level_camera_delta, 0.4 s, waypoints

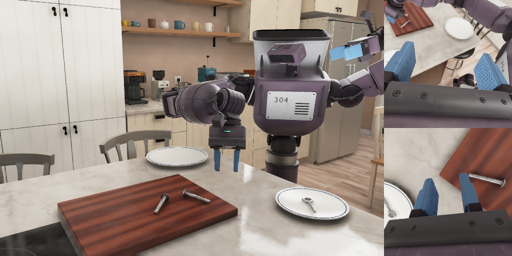R 90 273 753, -6 89 -45, -98 2 17, 36. L 494 -14 1055, -95 31 1, 1 2 100, 94. Camera 405, 0 22 97, 100 0 0

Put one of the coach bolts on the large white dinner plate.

R345518484499508499500 L500500500
